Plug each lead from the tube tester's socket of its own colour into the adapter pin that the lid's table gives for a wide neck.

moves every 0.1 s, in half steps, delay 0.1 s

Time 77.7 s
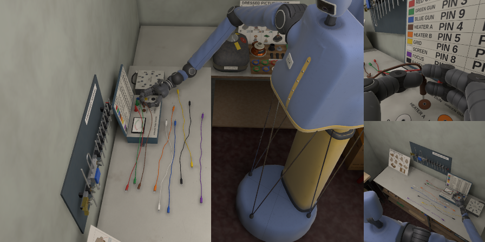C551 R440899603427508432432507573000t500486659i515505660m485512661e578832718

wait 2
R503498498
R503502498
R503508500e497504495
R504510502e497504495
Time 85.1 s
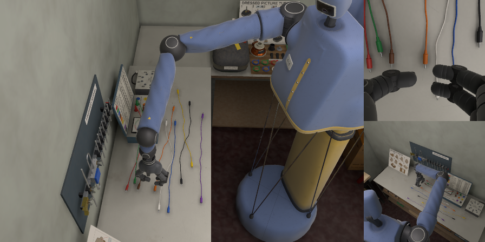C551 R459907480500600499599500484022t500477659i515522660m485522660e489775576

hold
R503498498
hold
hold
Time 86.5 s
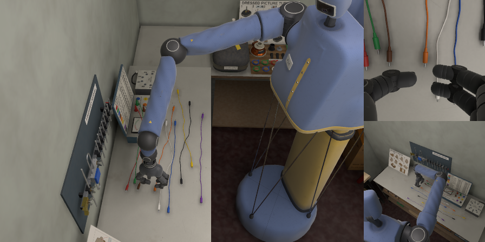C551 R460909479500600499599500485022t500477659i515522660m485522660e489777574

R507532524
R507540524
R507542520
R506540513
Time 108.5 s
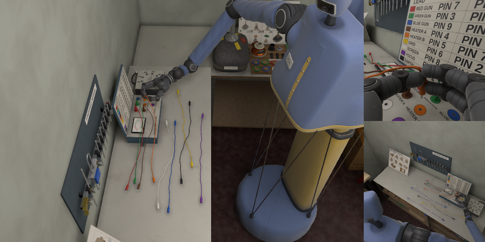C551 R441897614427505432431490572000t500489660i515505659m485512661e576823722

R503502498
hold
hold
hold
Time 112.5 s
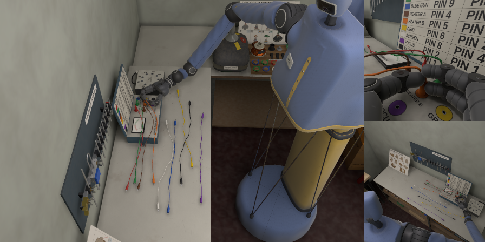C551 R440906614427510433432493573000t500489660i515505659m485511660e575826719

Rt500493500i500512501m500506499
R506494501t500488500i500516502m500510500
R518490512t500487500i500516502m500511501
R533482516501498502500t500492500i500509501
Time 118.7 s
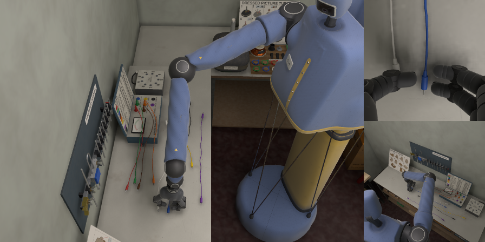C551 R479924456485599501599515496022t500477659i515522660m485522660e499783549

hold
hold
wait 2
R502500499
R503502498
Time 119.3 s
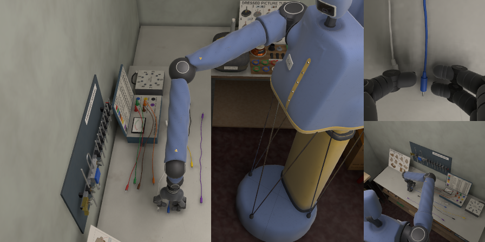C551 R479925456485599501599515496022t500477659i515522660m485522660e499784549

R503504498
R502504499
R503504500
R503504500
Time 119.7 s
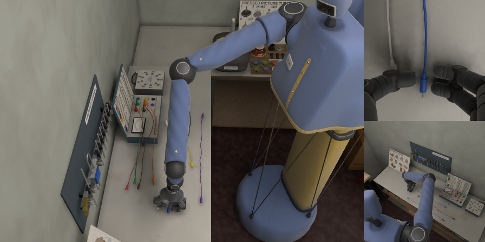C551 R479926456485599501599515496022t500477659i515522660m485522660e499785549

R503506500
R502506499
R502506499
R502496499
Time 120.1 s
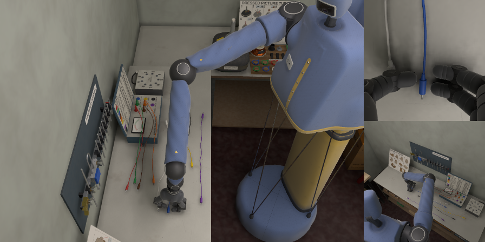C551 R479927456485599501599515496022t500477659i515521659m485521659e499785548

hold
hold
hold
R503498500
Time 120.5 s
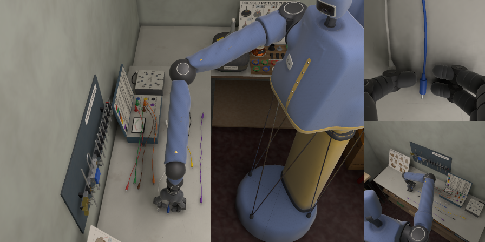C551 R479927456485599501599515496022t500477659i515522660m485521660e499785549

hold
hold
R502500499
Rt500505500i500495500m500495500
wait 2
Rt500503500i500495500m500495500
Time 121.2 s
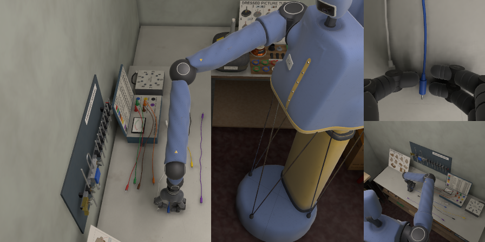C551 R479927456485599501599515496014t500481659i515518660m485517660e499786549

Rt500503500i500495500m500495500
Rt500503499
Rt500504499i500495500m500495500
Rt500504500i500495500m500495500
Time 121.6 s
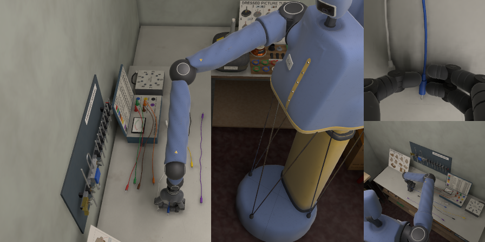C551 R479927456485599501599515496006t500484659i515513660m485513660e499786548

Rt500499500m500500501
Ri500495500m500501500
Ri500495500
Ri500495500
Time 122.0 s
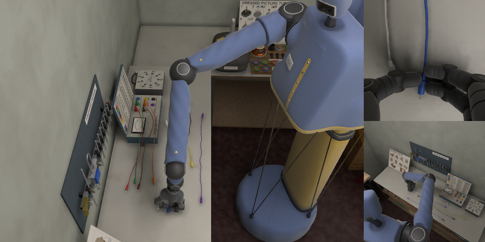C551 R479927456485599501599515496004t500484659i515508660m485512660e499786549

Rt500501500i500500499m500499500
Rt500504498i500499498m500497498
Ri500499498
Rm500497499
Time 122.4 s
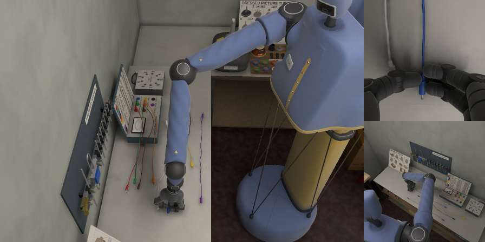C551 R479927456485599501599515496002t500484658i515506660m485511660e499786549

R503494500t500504498i500498499m500497499
R503488500m500496499
R502482499t500505498i500497499
R502478499
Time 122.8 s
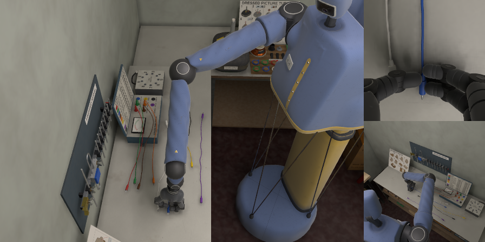C551 R479926456485599501599515496001t500485658i515506659m485511660e499785549

R502474499t500506497i500496498m500495498
R503470500t500507497i500496498
R503474500t500507496i500495498m500494497
Rt500508496m500493497
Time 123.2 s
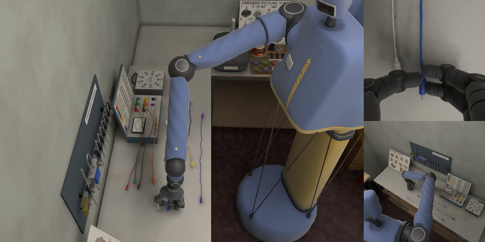C551 R479921456485599501599515496001t500485659i515505659m485511660e498782550

Rt500508495i500495497
Rt500509495i500494497m500492496
R502498499
Rt500510494i500494496m500491495
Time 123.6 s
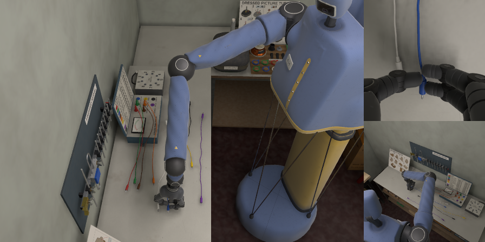C551 R479920456485599501599515496000t500486659i515505659m485511660e498781550

Rt500510494i500494497m500491496
Rt500511493i500493496
Rm500490495
Rt500512493i500493496
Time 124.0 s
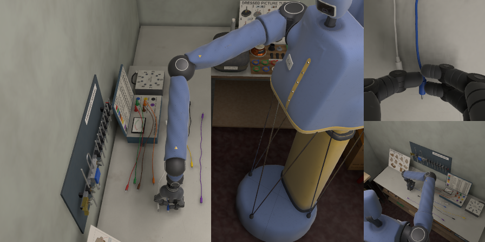C551 R479920456485599501599515496000t500486659i515504659m485511660e498781550

Rm500489495
Ri500492496
Rt500513492i500492495
R502492499t500514491i500491494m500487493
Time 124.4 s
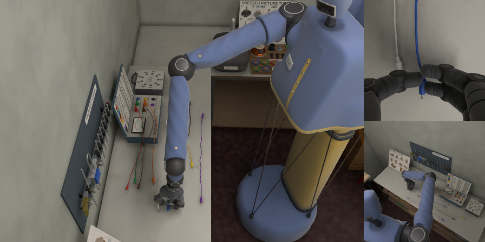C551 R479920456485599501599515496000t500486660i515504660m485511661e498781550

R502474499i500491494
R503454500497506500500t500515490i500490494
R501436502488518494500m500486493
R499426506480532489500t500516490
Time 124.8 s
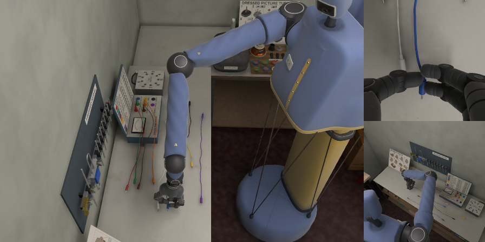C551 R479914456485599499599515492000t500486660i515503659m485511660e497778552

R494420516474540484500t500516489i500489493m500486492e464486604
R495422521470544482500t500517489m500485492e465494616
R493424525469548480500t500518488e470508627
R496430525469548478500i500488492m500484491e477518627
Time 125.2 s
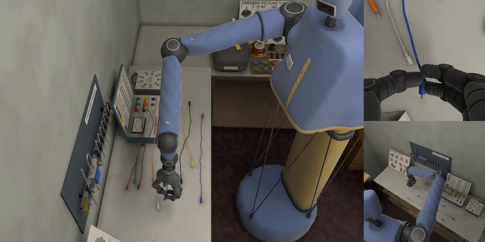C551 R478898458493598483592500462000t500486660i515503659m485510660e490774572

R494434526471548476500t500518487
R494438526471546476500
R494440526470546475500t500519487i500487492m500484491
R494442526471546474500
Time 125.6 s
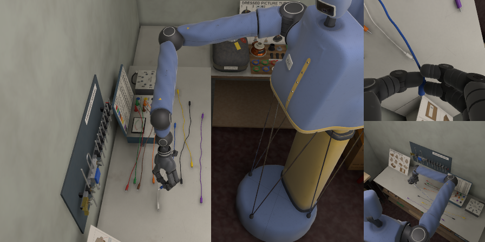C551 R477884464500593464572475435000t500487660i515503659m485510660e486778598

R495446528470546472500t500520486i500486491m500483490
R495446528470546472500
R495448528472544471500t500521485m500482490e521544605
R496446525471544469500i500485490e525542597
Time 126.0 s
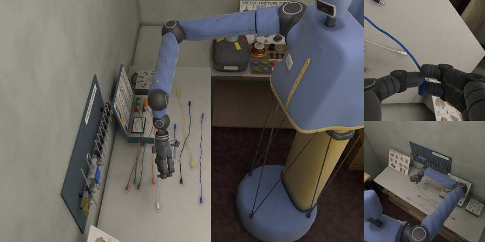C551 R475872469501583445540449424000t500487660i515503660m485510660e488787622

R496448525471542469500
R496448525471542469500t500522484m500481489
R496448525470540468500
R497448527467540467500
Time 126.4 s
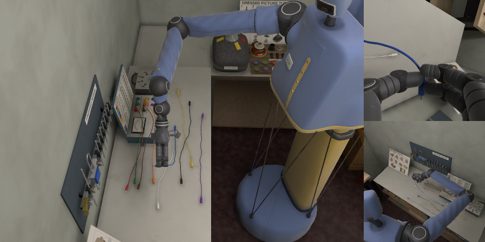C551 R474861475499570429502429430000t500487660i515502660m485510660e494796641

R497446527467538467500
R499446526467536464500e546548575
R497444524467536464500e545542571
R497444527465534464500
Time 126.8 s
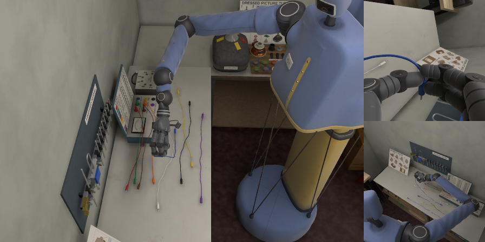C551 R472849481492553416465420452000t500487660i515502660m485510660e503806658

R497442527465532464500
R497440527465530464500
R497434527462528463500
R497430527462528463500
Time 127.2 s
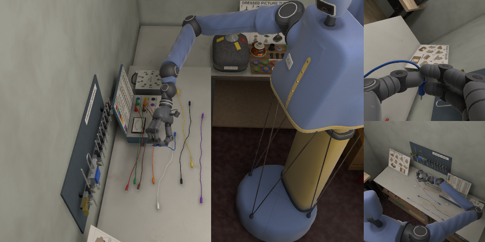C551 R471836487483535408436425484000t500487660i515502660m485510660e512815670

R497426527460524465500e547536542
R499420526460522465500e543530536
R497416524464518469500e534524527
R498414518471512476500e522514521
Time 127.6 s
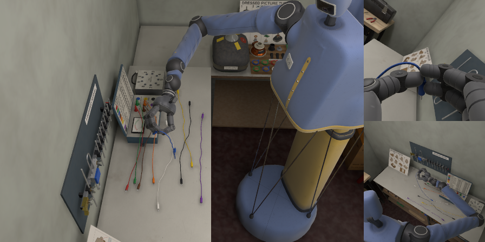C551 R469819493473515405418445515000t500487660i515502660m485510660e521821678

R499420513484506487500e506494515
R501430509e495478511
R501446504e493476510
R502464503498500501500e496484508
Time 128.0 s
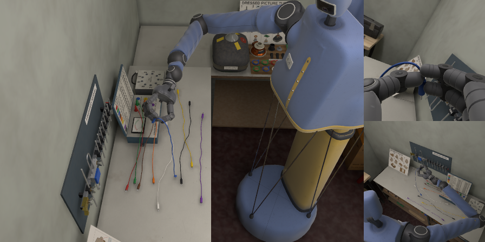C551 R468804496470508405414454523000t500487660i515502660m485510660e523820681

hold
R502492499
hold
R503498498
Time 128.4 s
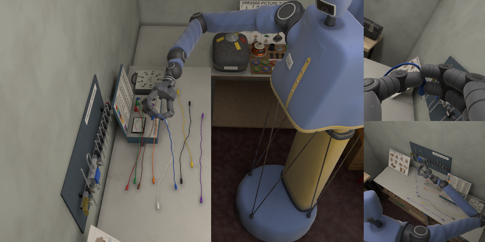C551 R468800497470507405414454524000t500487660i515502660m485510660e522818682

hold
hold
hold
R505498497
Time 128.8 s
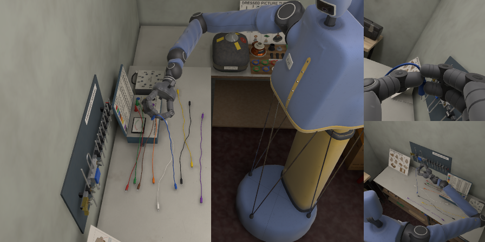C551 R468801497470507405414454524000t500487660i515502660m485510660e522818682

hold
hold
hold
R502484499
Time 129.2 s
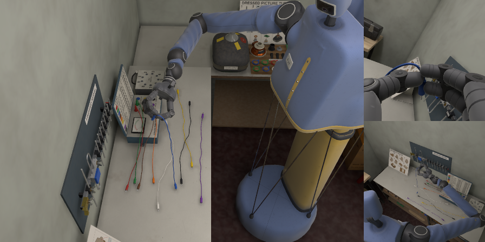C551 R468801497470507405414454524000t500487660i515502660m485510660e522818682

R502470499501502502500
R496458498
R489456498502504499500
R477466499502506499500
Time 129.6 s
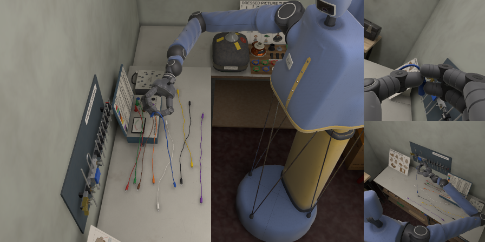C551 R467795497469507405415453525000t500487660i515502660m485510660e520816681

R468480500500508500500
R463492504503510500500
R463494504506512498500e490484497
R463494504509516496500e485476496
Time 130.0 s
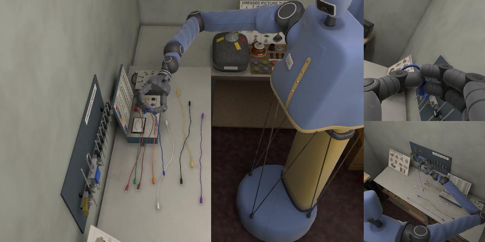C551 R459792498463509408416453529000t500487660i515502660m485510660e518814680

R465494505511518495500
R466496504513520494500
R466494504511522492500
R466496504510522490500
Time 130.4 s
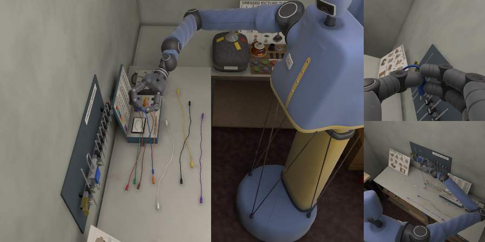C551 R451791499452517414419455536000t500487660i515502660m485510660e514809677

R465496505512522489500
R466494504510522490500
R469496505509520489500
R476508517506516488500e489478495
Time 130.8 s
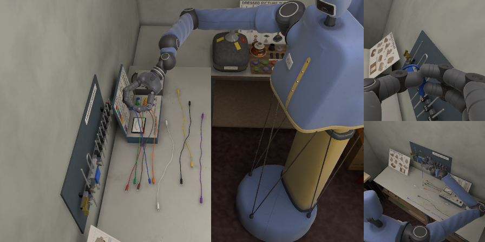C551 R443791501441527424422458546000t500487660i515502660m485510660e509804672

R483518532501512487500e507490520
R490534551495508486500e528508544
R497550568492504486500e549520569
R499564582488502484500e565526584
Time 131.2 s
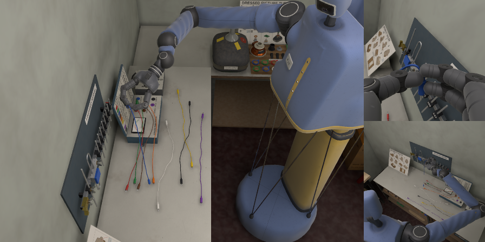C551 R438797510438532428422466552000t500487660i515502660m485510660e510802674

R500572590486500483500e578528592
R500574593483502483500e583526593
R500572593481504484500e585518589
R499572592480504485500e585514582
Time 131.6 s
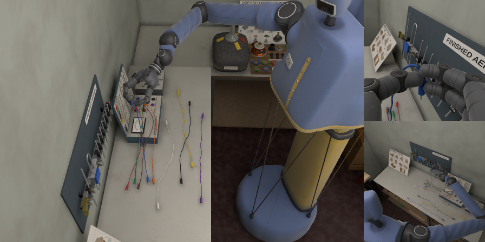C551 R438813529441532426419482556000t500487660i515502660m485510660e524807692

R498572594481504487500e584508577
R499574596482506488500e583504571
R499572596481506491500e580500564
R498572594483508493500e575498557
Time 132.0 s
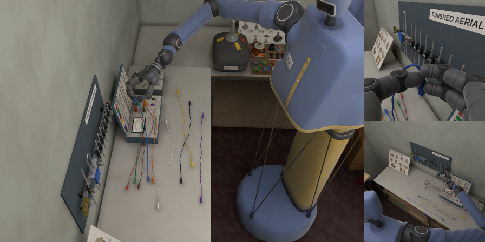C551 R437829550441527424421499561000t500487660i515502660m485510660e542808709

R498572594484508494500e569496549
R497572596486510498500e563494544
R498572597487510499500
R498572597488510501500
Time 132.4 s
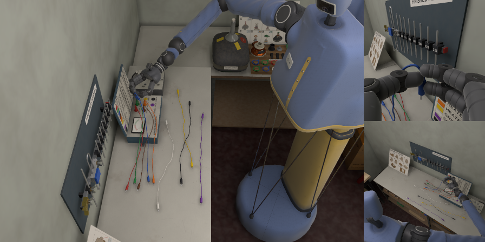C551 R436845571438521425425509565000t500487660i515502660m485510660e556807719

R498570597491510504500
R495572597492508506500
R495572597495508506500
R494572595497508507500e527506510
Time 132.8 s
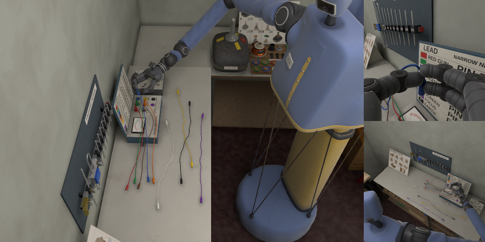C551 R435860593433515427428511569000t500487660i515502660m485510660e566807725

R493574593499508508500e521510505
R492576592501506509500e517518500
R489578589501504509500e514528495
R488580577503504508500e506538488
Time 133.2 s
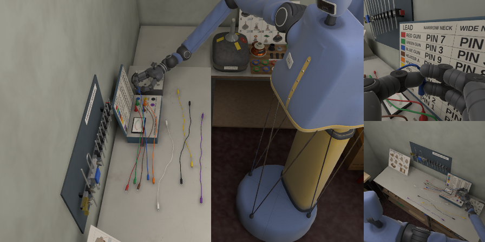C551 R433877613429511430431508572000t500487660i515502660m485510660e571808727

R488580563503504508500e502546482
R487570541
R489558525
R491542511
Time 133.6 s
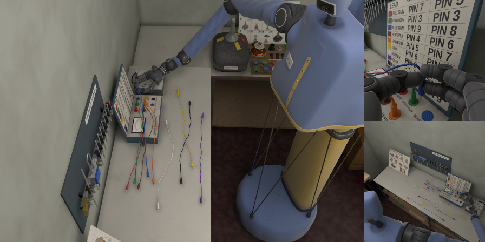C551 R430893625428508431431504573000t500487660i515502660m485510660e572816724

R495528503
R499512498
hold
R502496499
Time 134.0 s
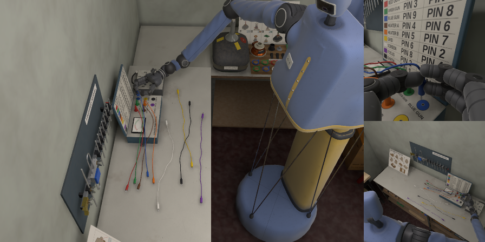C551 R429899626428508432432504573000t500487660i515502660m485510660e572821721

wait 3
R502494499
R502492499
hold
R502496499
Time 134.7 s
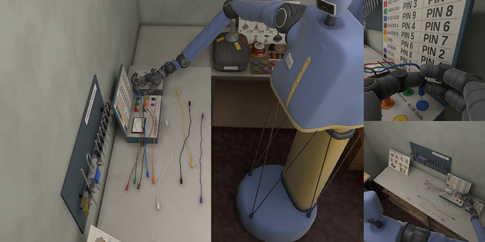C551 R428899626427509432432504573000t500487660i515502660m485510660e572821721

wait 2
R502498499501500502500
R504502499504500502500
R506506501507500503500
R506506501508498504500
